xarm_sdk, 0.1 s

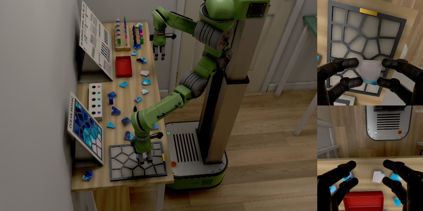R 236 -189 121, 0 0 -100, 0 100 0, 48, tips 18 -32 147, 18 32 147, -18 32 147, -18 -31 147. L 378 445 81, 0 -1 -100, -21 98 -1, 36, tips 18 26 130, 18 -26 130, -18 -20 130, -18 20 130. Base. Camera 443 1218 1302, -10 -65 -75, -99 11 4
right.set_servo_cartesian([235.8, -189.4, 121.0, -180.0, -0.1, -180.0])
right.set_gripper_position(323)
right.move_thumb(18.4, -32.4, 146.5)
right.move_index(18.4, 31.5, 147.0)
right.move_middle(-18.4, 31.5, 147.0)
right.move_ring(-18.4, -31.5, 147.0)
left.set_servo_cartesian([378.0, 445.4, 81.3, -179.6, 0.2, -167.7])
left.set_gripper_position(240)
left.move_thumb(18.4, 25.6, 130.5)
left.move_index(18.4, -25.9, 130.2)
left.move_middle(-18.4, -19.6, 130.1)
left.move_ring(-18.4, 20.1, 130.3)
base.move(0.0, 0.0, 0.0)

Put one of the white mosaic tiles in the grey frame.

right.set_gripper_position(325)
right.move_thumb(18.4, -32.7, 146.5)
right.move_index(18.4, 31.9, 147.0)
right.move_middle(-18.4, 31.9, 147.0)
right.move_ring(-18.4, -31.8, 147.0)
left.set_servo_cartesian([351.2, 472.8, 73.7, -180.3, 0.0, -168.7])
left.set_gripper_position(139)
left.move_thumb(18.4, 19.5, 127.6)
left.move_index(18.4, -17.6, 126.7)
left.move_middle(-18.4, -10.6, 126.2)
left.move_ring(-18.4, 11.6, 125.8)
base.move(0.2, 0.1, 0.0)
